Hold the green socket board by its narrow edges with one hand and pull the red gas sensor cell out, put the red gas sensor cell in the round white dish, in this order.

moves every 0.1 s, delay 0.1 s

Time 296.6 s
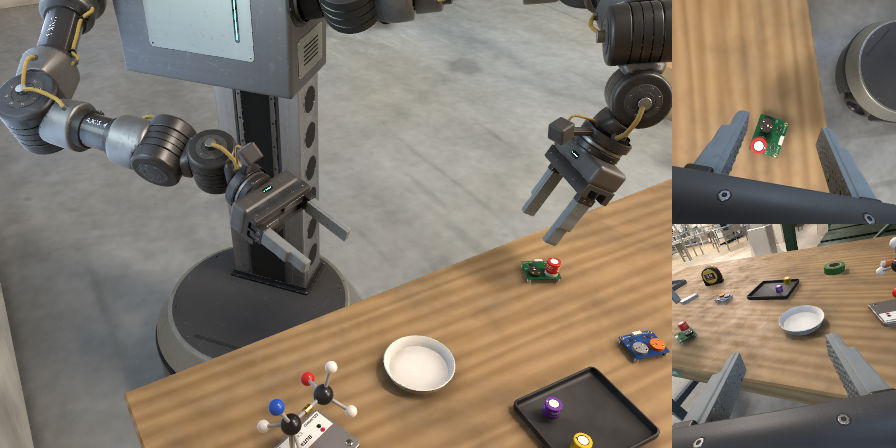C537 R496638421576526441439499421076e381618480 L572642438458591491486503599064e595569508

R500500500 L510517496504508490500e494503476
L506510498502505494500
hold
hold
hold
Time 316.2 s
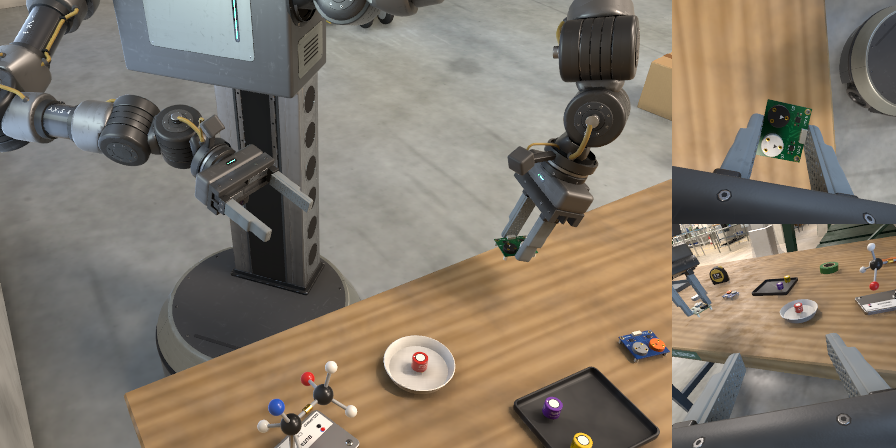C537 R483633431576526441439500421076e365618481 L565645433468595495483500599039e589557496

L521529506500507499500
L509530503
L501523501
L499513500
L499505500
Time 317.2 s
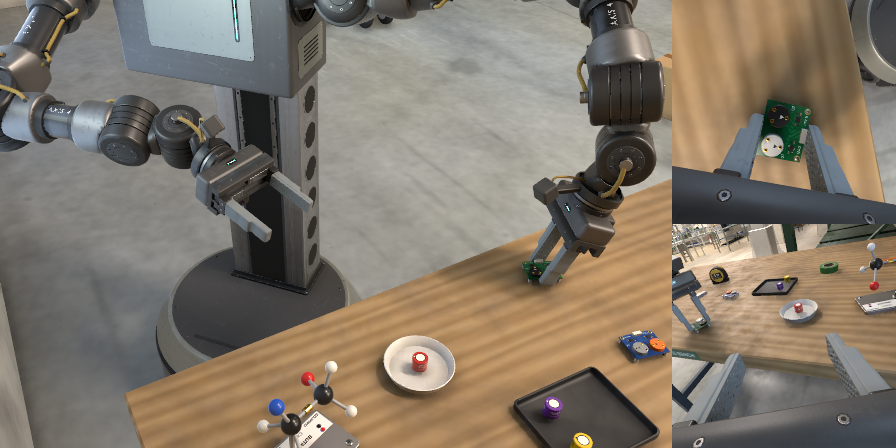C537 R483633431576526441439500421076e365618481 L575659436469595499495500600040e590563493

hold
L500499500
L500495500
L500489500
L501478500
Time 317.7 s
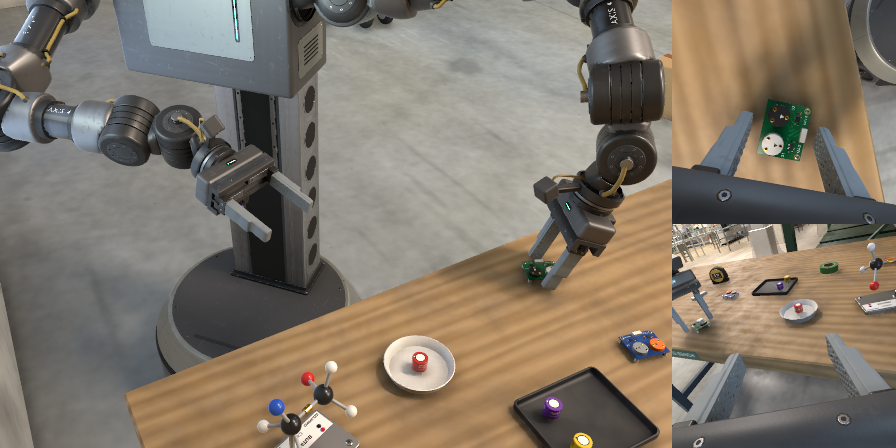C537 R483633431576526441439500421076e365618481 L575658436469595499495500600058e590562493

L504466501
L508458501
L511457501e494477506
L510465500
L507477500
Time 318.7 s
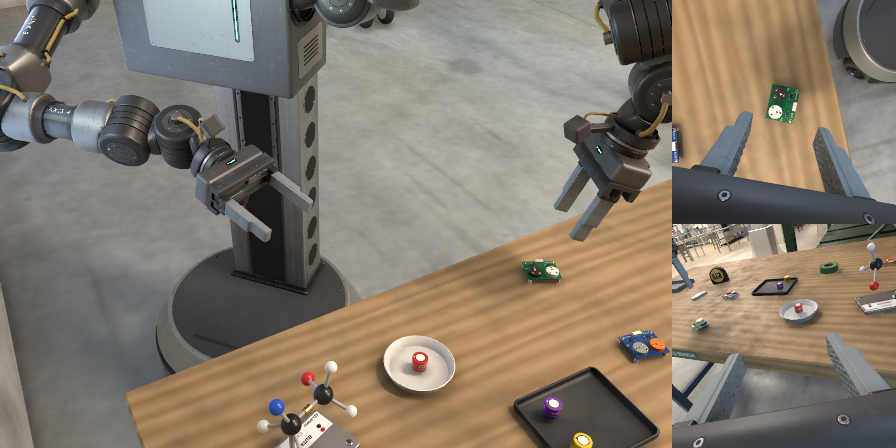C537 R483633431576526441439500421076e365618481 L580636436469595499495500600058e586549496

hold
hold
hold
hold
hold
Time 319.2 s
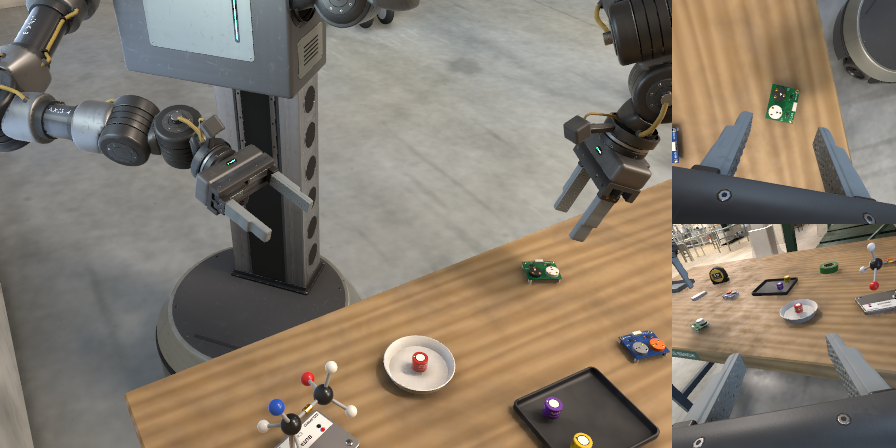C537 R483633431576526441439500421076e365618481 L580636436469595499495500600058e586549496

done
